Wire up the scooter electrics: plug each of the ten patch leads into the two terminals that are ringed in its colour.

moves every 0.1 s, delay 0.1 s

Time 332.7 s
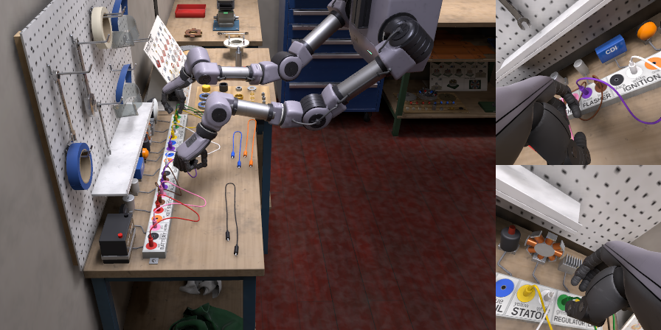C534 R428722667505600495403506525023t515528624i522566625m505566625r489540566l473538559e529684678 L451729577510600501595490528010t515472608i522436609m505457575r489460566l473463560e546691603

R507483475479479494500
R508484473479478496500
R507485474479479499500
R507487474479479502500
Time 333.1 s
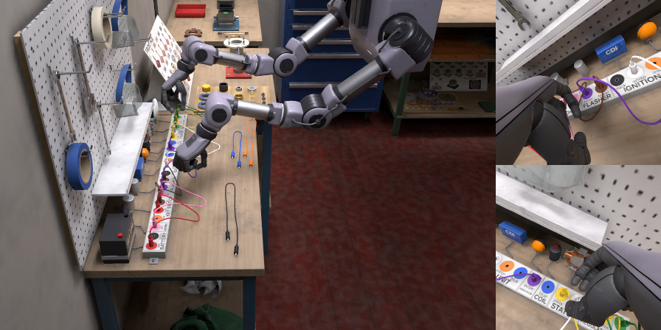C534 R432715656519594471402518493022t515528624i522566625m505565625r489540566l473538559e525682683 L451729577509600501596491528010t515472608i522436609m505457575r489460566l473463560e547691603

R508488474478479503500
R509490475478479505500
R508490477478480507500
R508493480480483509500
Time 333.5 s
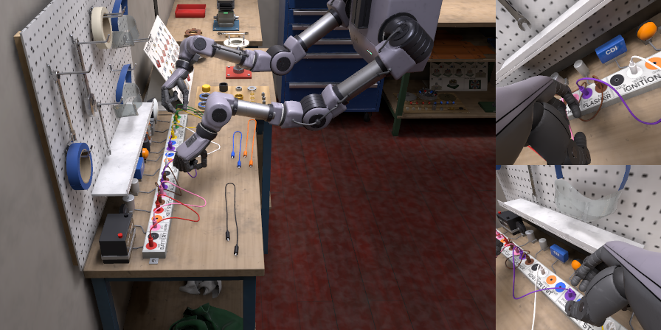C534 R436708643527582450410503457022t515528624i522566625m505566625r489540566l473538559e523683689 L451729577509600501596491528010t515472608i522436609m505457575r489460566l473463560e547691603

R508494483481485509500
R506497488485489507500
R504498493490492504500
R502499497495496502500
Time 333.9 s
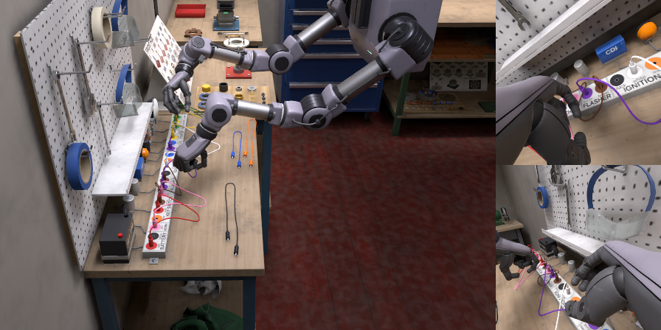C534 R439706637529573438420483442022t515528624i522566625m505566625r489540566l473538559e523683692 L451729577509600501596491528010t515472608i522436609m505457575r489460566l473463560e547691603

hold
R500501500
hold
B499500500
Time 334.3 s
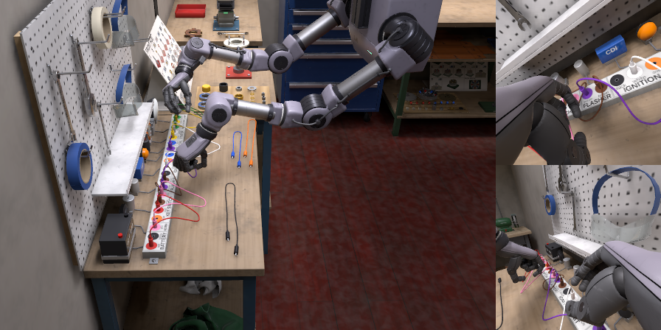C534 R439705636530571436422479440022t515528624i522566625m505566625r489540566l473538559e522683693 L451729577509600501596491528010t515472608i522436609m505457575r489460566l473463560e547691603

B494496499
B485487497
B474477495
B465468493
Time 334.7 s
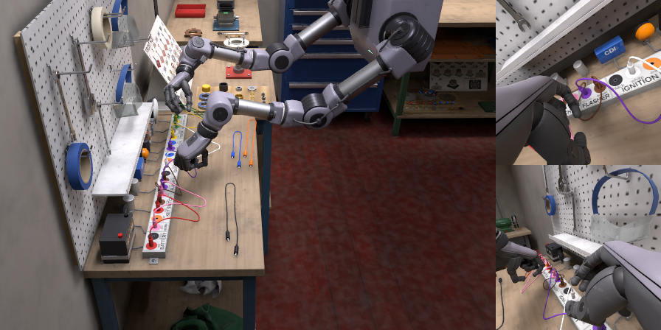C534 R441705638530571436422479441022t515528624i522566625m505566625r489540566l473538559e524683696 L452728579509600500596491528010t515472608i522436609m505457575r489460566l473463560e548691605

B457462492
B453459491
B451458491
B453459491
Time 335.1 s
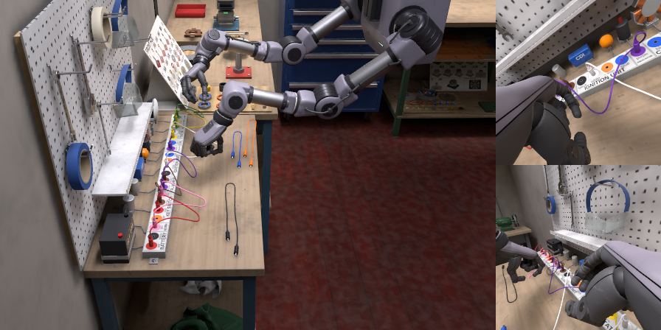C534 R456705663528571435421479443022t515528624i522566625m505566625r489540566l473538559e544683721 L466728604509600500596491525010t515472608i522436609m505457575r489460566l473463560e565691630

B458463492
B464469493
B472476495
B483486497
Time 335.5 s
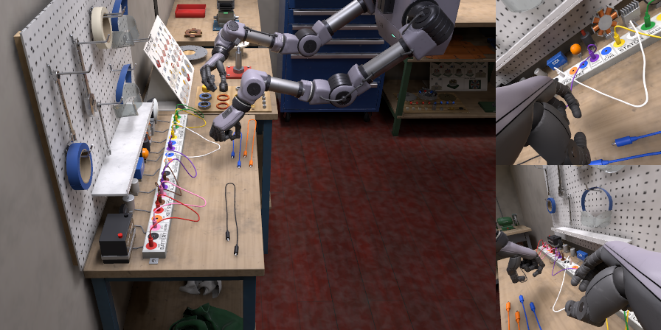C534 R469706683527571435419480444022t515528624i522566625m505566625r489540566l473538559e555683735 L478729623509600500597491523010t515472608i522436609m505457575r489460566l473463560e575691644

hold
hold
hold
hold
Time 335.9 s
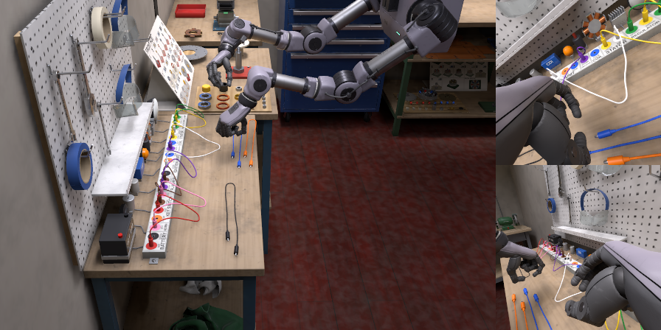C534 R473705687527571435419479445022t515528624i522566625m505566625r489540566l473538559e559683740 L481729628509600500597491523010t515472608i522436609m505457575r489460566l473463560e579691649

hold
hold
hold
L500515501
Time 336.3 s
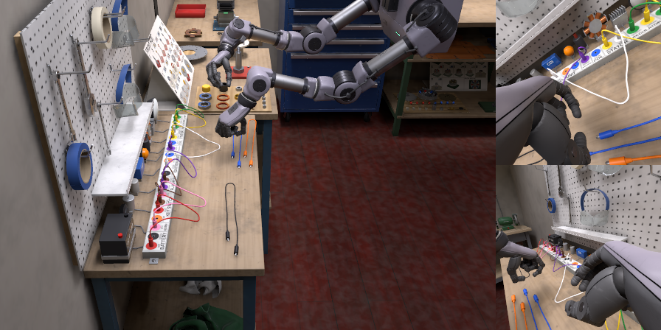C534 R473705687527571435419480445022t515528624i522566625m505566625r489540566l473538559e559683740 L481729627509600500597491523010t515472608i522436609m505457575r489460566l473463560e578691648

L500531501
L501541501
L500541501
L500535501
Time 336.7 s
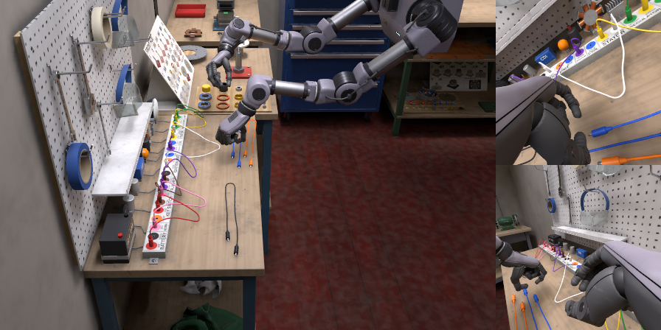C534 R473706687527571435419480445022t515528624i522566625m505566625r489540566l473538559e559683740 L481738628509600500597491523010t515472608i522436609m505457575r489460566l473463560e579692648

L500525501
L500515500
L500509500
hold
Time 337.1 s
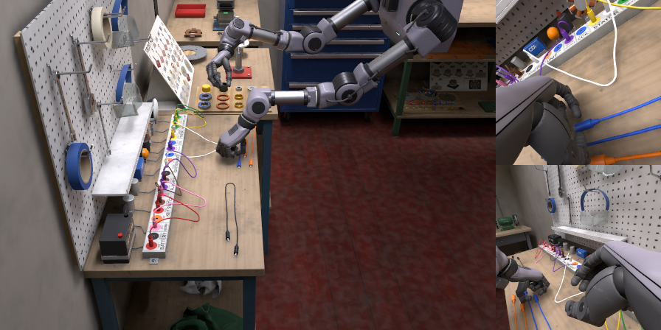C534 R473705687527571435419480445022t515528624i522566625m505566625r489540566l473538559e559683740 L481750628509600500597491523010t515472608i522436609m505457575r489460566l473463560e580692648

L500502500t500499500
hold
hold
hold
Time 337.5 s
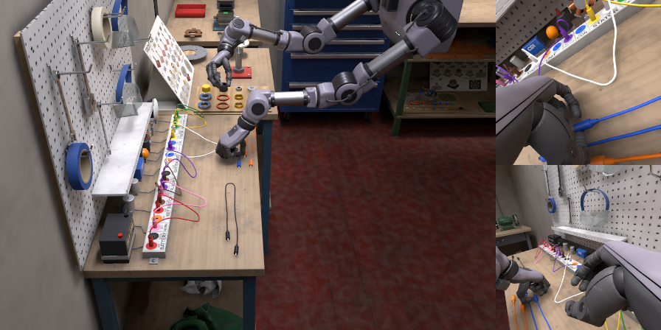C534 R473705687527571435419479445022t515528624i522566625m505566625r489540566l473538559e559683740 L481750628509600500597491523010t515471608i522436609m505457575r489460566l473463560e579692647

hold
Lt500497500i500503500
L502501501t500496500i499504500
Lt500496500i499504500
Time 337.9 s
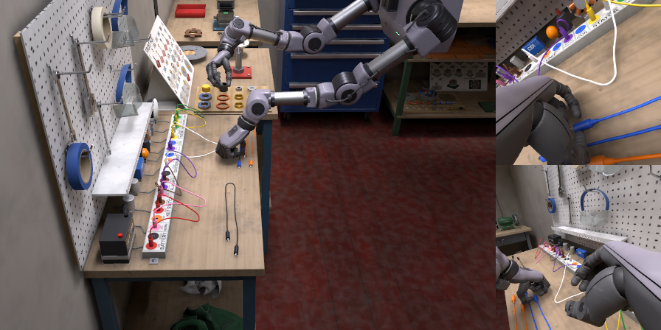C534 R473705687527571435419479445022t515528624i522566625m505566625r489540566l473538559e559683740 L481750628509600500597491523009t515471608i522436609m505457575r489460566l473463560e579692647

L501501501t500497500i500504500
Lt500498500i499504500
Lt500498500i500504500
Lt500501500i500504500
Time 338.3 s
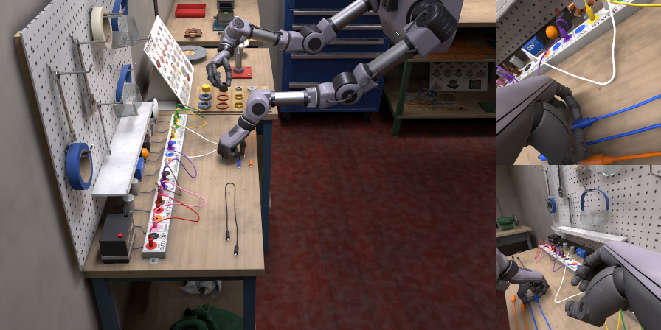C534 R473705687527571435419479445022t515528624i522566625m505566625r489540566l473538559e559683740 L481751628509600500597491523002t515466608i522442609m505457575r489460566l473463560e580692648

Lt500500499i500501499m500500499
L500496500t501497498i500503498m500500497r500500498l500500498
L500491500t501493497i500504497r500500497
L500486500m500500497l500500497
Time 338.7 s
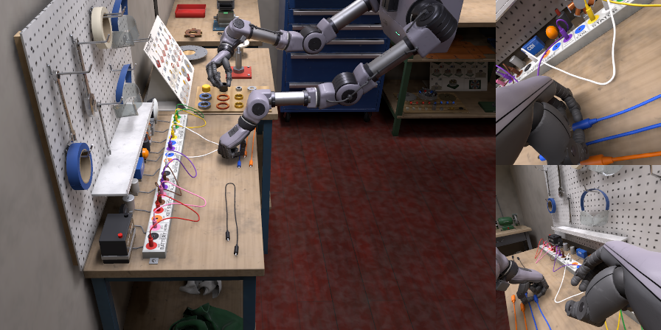C534 R473705687527571435419480445022t515528624i522566625m505566625r489540566l473538559e559683740 L482750628509600500597491523002t515467608i522443609m505457574r489460565l473463559e580692648

L500486500t501493498i500505498m500500497r500500497
L500487500t501494498m500500497r500500497l500500498
L500490500m500500497l500500498
Li499506497m500500497r500500497l500500498
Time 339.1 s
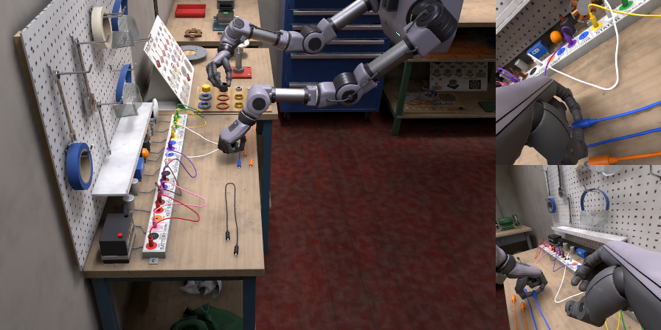C534 R473705687527571435419480445022t515528624i522566625m505566625r489540566l473538559e559683740 L481744628509600500597491523000t515465608i522444609m505456569r489460561l473463556e580693648

hold
Lm500500497r500499497l500499498
hold
L499498502500499500500m500500497l500499498
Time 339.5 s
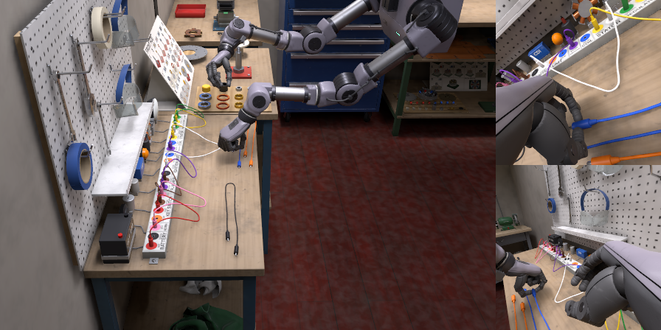C534 R473705687527571435419480445022t515528624i522566625m505566625r489540566l473538559e559683740 L482744628509600500597491523000t515465608i522444609m505456566r488459558l473462554e580693648

L498494511505498499500t502494498m500499498r500499499l500499498
L497489523512496498500
L496484533518494496500
L495480541522493495500
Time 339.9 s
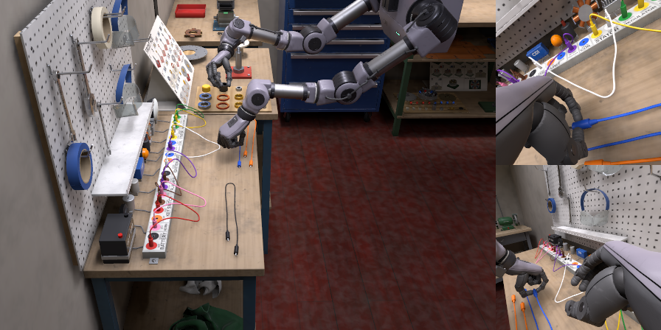C534 R473705687527571435419480445022t515528624i522566625m505566625r489540566l473538559e559683740 L481741633510599508596488525000t515465608i522444609m505456563r488458557l473461552e579691649

L495477546525493494500m500499499r500499499l500499499
L496477548526493494500
L496477548526493493500
L496478548525493493500
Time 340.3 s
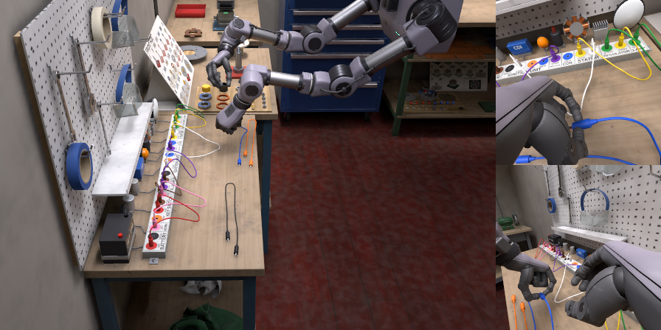C534 R473705687527571435419479445022t515528624i522566625m505566625r489540566l473538559e559683740 L479732652515590541592472528001t515465608i522444609m505455563r488457556l472460551e575686652

L497480544523494493500
L498482539520495494500
L499487528515497495500
L499491518510498497500
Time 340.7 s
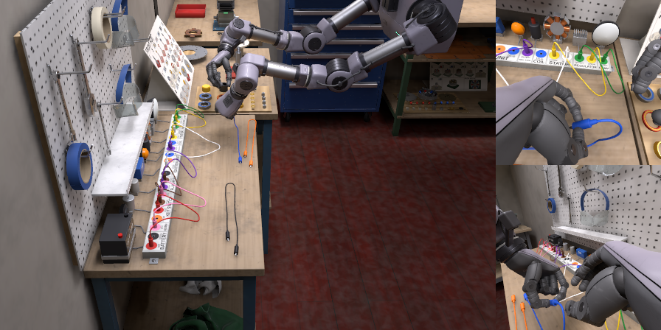C534 R473705687527571435419480445022t515528624i522566625m505566625r489540566l473538559e559683740 L479723672518570569586455524001t515465608i522444609m505455562r488457555l472460551e572682654

L499496508505499499500
hold
L500500500501500500500
hold
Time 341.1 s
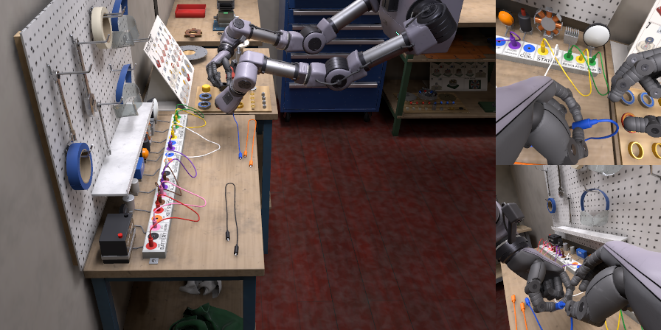C534 R473705687527571435419480445022t515528624i522566625m505566625r489540566l473538559e559683740 L478721677519563575584450521001t515465608i522444609m505455562r488457555l472460551e572681654

hold
L500500500
hold
hold
